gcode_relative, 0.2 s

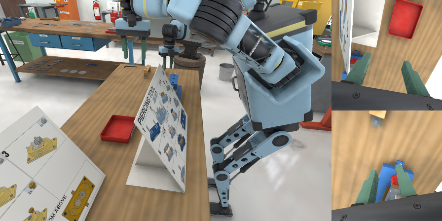R 473 -204 970, 0 1 -100, -86 -52 0, 33. L 560 220 1161, -1 0 -100, 100 1 -1, 57. Base. Camera 372 885 1380, 7 -83 -56, -99 -12 5

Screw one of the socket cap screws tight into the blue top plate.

T1 G91 G1 X15.4 Y-45.5 Z-18.7 A-0.4 B0.0 C9.7 S32.7
